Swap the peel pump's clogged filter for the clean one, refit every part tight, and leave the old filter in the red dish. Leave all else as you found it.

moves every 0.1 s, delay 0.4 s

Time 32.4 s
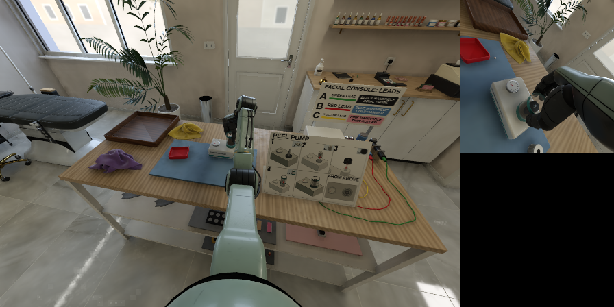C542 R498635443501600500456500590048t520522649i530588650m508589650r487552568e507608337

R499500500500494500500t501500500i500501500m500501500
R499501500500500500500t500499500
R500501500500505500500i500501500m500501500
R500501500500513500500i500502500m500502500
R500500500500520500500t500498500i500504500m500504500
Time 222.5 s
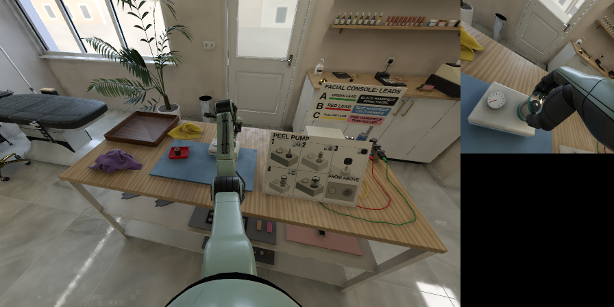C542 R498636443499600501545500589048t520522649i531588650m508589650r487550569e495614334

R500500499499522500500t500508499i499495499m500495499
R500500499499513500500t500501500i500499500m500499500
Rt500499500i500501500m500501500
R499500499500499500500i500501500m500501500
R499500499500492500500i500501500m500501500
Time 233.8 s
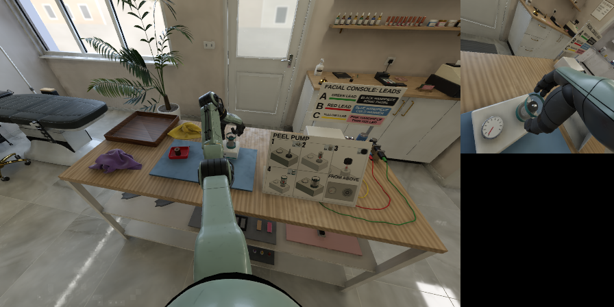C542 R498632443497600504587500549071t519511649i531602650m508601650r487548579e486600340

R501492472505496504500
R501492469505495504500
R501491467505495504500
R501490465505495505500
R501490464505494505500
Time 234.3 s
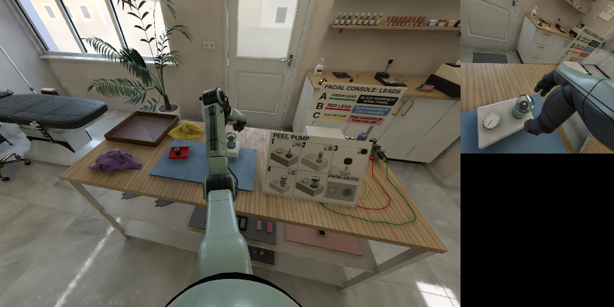C542 R498621434489598515583501556075t519509649i531603650m508603650r487548579e489614334

R501492469505495504500
R501494477503496503500
R500497487501498502500
hold
R500500500
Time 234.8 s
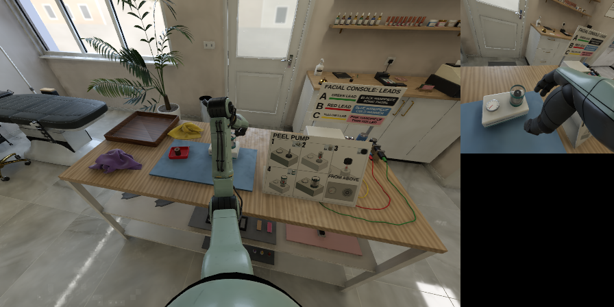C542 R498616416479594525577500564075t519509649i531603650m508603650r487548579e493630325

hold
hold
hold
hold
hold
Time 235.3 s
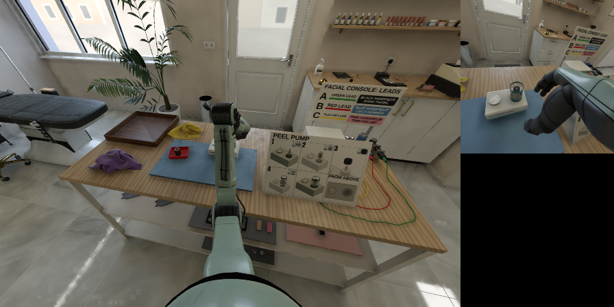C542 R498614410475593528575500567075t519509649i531603650m508603650r487548579e495633322

hold
hold
hold
hold
hold
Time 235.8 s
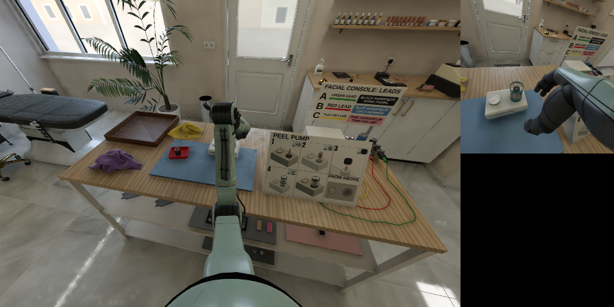C542 R498614410475593528575500567075t519509649i531603650m508603650r487548579e495633322

hold
hold
hold
hold
hold
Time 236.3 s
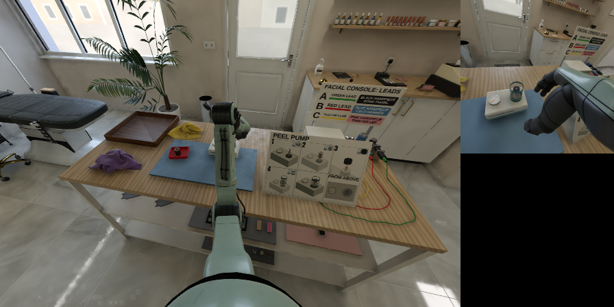C542 R498614410475593528575500567075t519509649i531603650m508603650r487548579e495633322

done
